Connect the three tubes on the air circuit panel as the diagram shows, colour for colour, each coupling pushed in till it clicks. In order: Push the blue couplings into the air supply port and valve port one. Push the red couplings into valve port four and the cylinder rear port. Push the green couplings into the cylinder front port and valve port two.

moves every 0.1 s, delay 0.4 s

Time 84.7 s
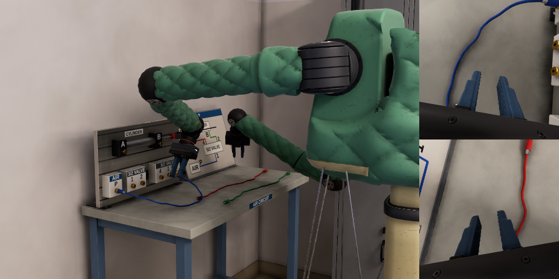C509 R536618871508587548598501481026e628620780 L468618767472587460417499555026e463523672

R535512530501514499500 L526514516499482500500
R534515529501512499500 L526517516500484500500
R531516525501510499500e503494509 L523517514500487500500
R524514519 L518515509
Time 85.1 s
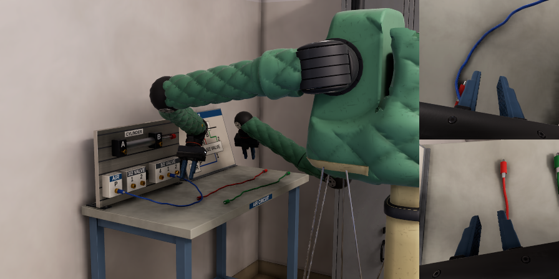C509 R549622883517587546593500464026e631618782 L478622773482587453406499534026e469529679

R516510512 L512511505
R508504504 L505505501
R503500500
hold
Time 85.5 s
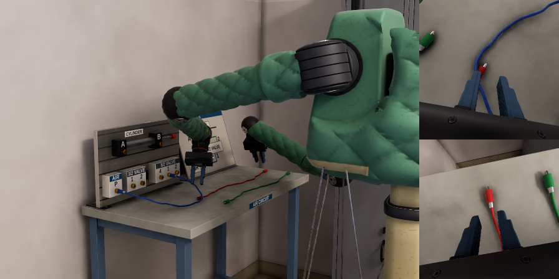C509 R563630896526587543586500448026e634617785 L488630781493586450401500513026e479539688

hold
R501501502 L506499500500505500500
R503505505 L511500501500511500500
R504511508500501501500 L515500501501515500500
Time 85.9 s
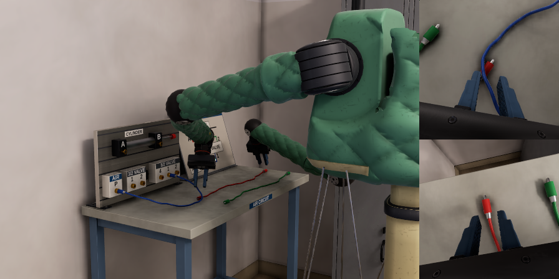C509 R565632897526586543586500449026e635617785 L490632781493586450401500513026e480540689

R505515510 L514499501501515500500
R504515509 L513500501501515500500
R504513507 L513500501500514500500
R503510504 L513500501500514500500
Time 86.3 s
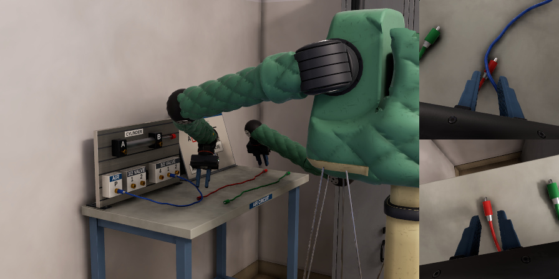C509 R566635899526587543585500448026e635616785 L493632782487586451403500526026e481539691

R502508502 L512501500500513500500
L506510495500509500500
R501499499 L496518489
L487515487
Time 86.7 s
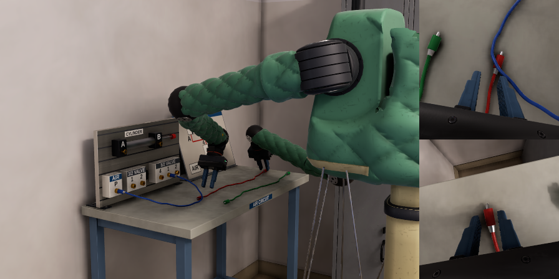C509 R567641903526587543585500448026e635616785 L498633783477587455411500545026e483537692

L482505488
L481498490
L481499490
L488501493
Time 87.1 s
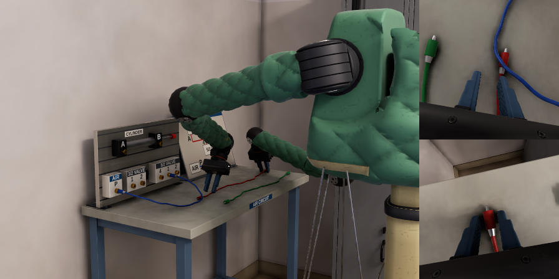C509 R568642903526587543585500448026e635617785 L498638781474586457415500552026e482539692

L495504495
L499506496
R500499499500500500474 L498510495500500500474
hold
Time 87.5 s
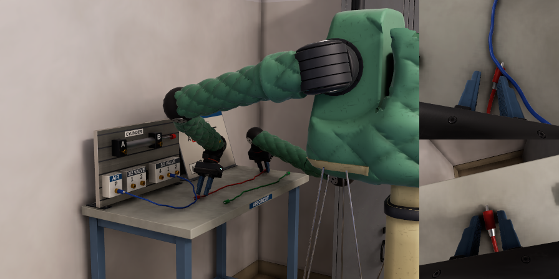C509 R568642903526587543585500448026e635617785 L490639777474587457415500552026e478539687

L498510494500500499500
hold
R500498499 L501511494
hold
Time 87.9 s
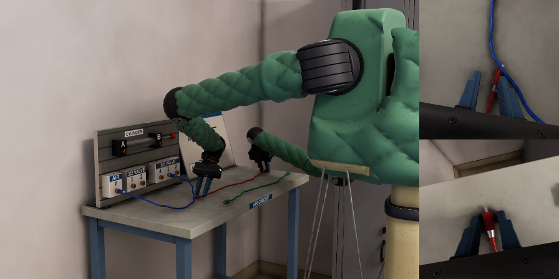C509 R568642903526587543585500448014e635616785 L490639777472587458415498553022e478539687

R500497499 L500510495
R499493498 L501506496
R499486497 L502499497
R498477494 L504487500
R497470492 L505476502
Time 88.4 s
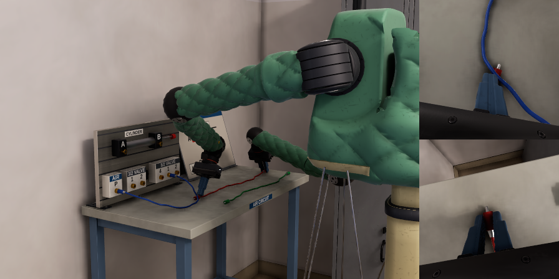C509 R568642903526587543585500448013e634616785 L490639777472587458415498553000e478539687

R498472492 L505473503
R499479495 L504480502
R500489497 L502490500
hold
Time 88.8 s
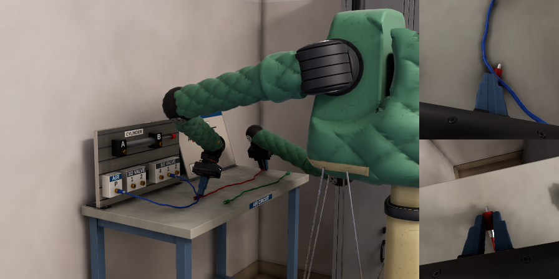C509 R567638903526587543585500448013e634616785 L490638777473587458415499553000e478538687

L500499499
hold
hold
R500498498
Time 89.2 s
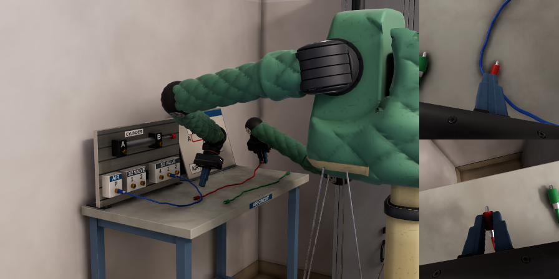C509 R566630901526587543585500448013e634616786 L491630779474587458415500553000e477533687

hold
hold
hold
hold
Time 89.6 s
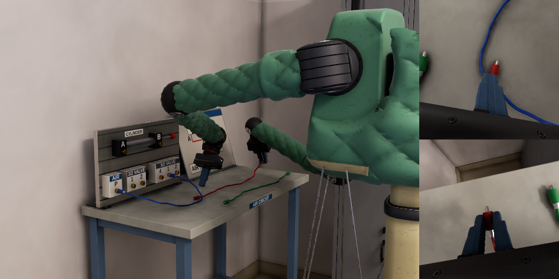C509 R566630901526587543585500448013e634616786 L491631779474587458415500553000e477534688

hold
R503498502 L502499501500500500526
R506498507e498493509 L503499505
R509499513 L506499511500501500500
R512499517 L509499517
R514500520 L513500523500502500500
R515499521 L514501526
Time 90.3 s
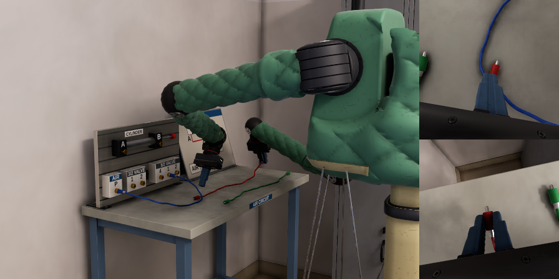C509 R566631901526587543585500448013e635615787 L492631779474587458415500553000e478534689

R514500520 L514501524
R512499518 L511500519500501501500
R510498514 L507499513
R507497509 L504498507500501500500
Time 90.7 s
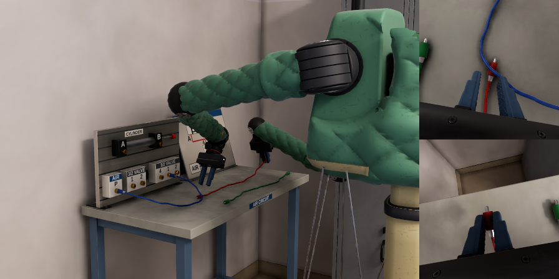C509 R570631908526587542585500448013e635613790 L495631786473587458416500554026e483535694

R504498504 L502498503
hold
hold
hold
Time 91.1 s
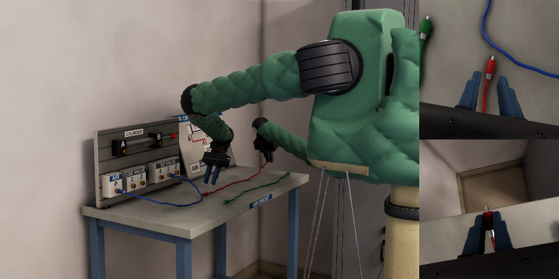C509 R575632916526587542585500448013e636610793 L499632795472586458416500555026e492537701

hold
hold
hold
hold
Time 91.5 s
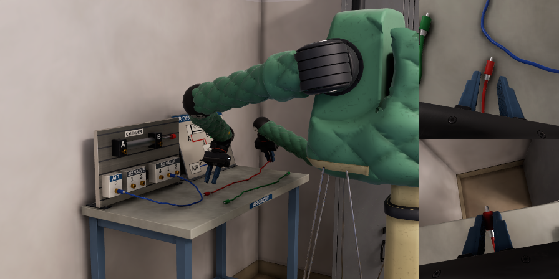C509 R576632918526587543585500448013e636609794 L499632796472586458417500555026e494537702

hold
L499502496501501500500
L498506494
L495511491500502500500
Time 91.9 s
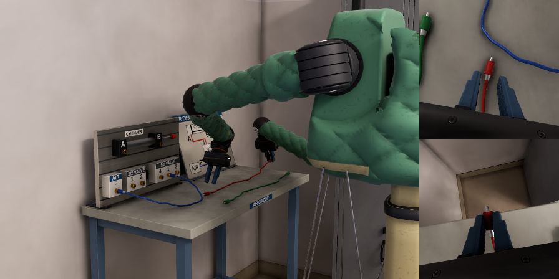C509 R576632918526587543585500448013e636609794 L500632796472586458417500555026e494537702

L494515490500502500500
L495516491501502500500
L496514492
L497511494
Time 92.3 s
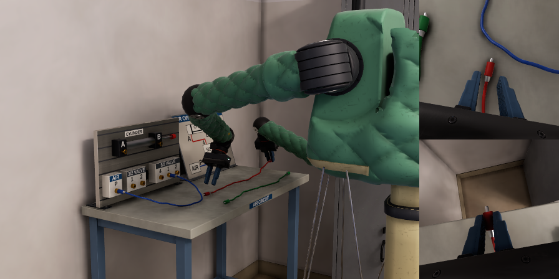C509 R576632918526587543585500448013e636609794 L499634795472587459417500556026e492538701

L498508495
hold
hold
hold
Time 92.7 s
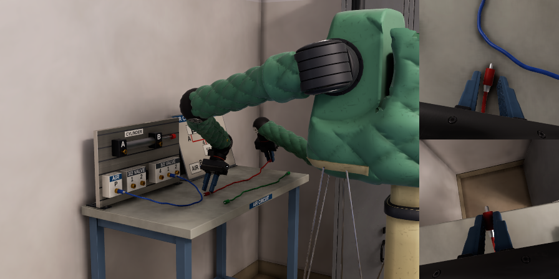C509 R576632918526587543585500448013e636609794 L497640792471587460419500558026e491540699

L500499498500500500474
hold
hold
hold
